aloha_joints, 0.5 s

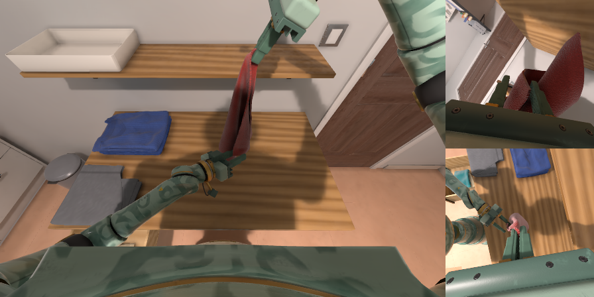R joints 89 28 -53 96 -132 124 -66, 471 -75 1313, 15 41 -90, 99 -2 15, 3. L joints 15 21 -51 106 29 -24 28, 419 -55 1001, 58 -78 -24, 69 62 -37, 38. Torso joints 452. Base. Head 0 54. Camera 106 0 1479, 58 0 -81, 0 -100 0
[0.258, 0.372, -0.893, 1.858, 0.504, -0.412, 0.493, 0.34, 1.562, 0.481, -0.924, 1.683, -2.302, 2.172, -1.146, 0.03, 0.452, 0.000, 0.000, 0.000, -0.001, 0.950]

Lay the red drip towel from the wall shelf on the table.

[0.265, 0.361, -0.895, 1.844, 0.503, -0.410, 0.491, 0.34, 1.562, 0.480, -0.924, 1.683, -2.301, 2.172, -1.147, 0.00, 0.452, 0.000, 0.000, 0.000, -0.001, 0.950]
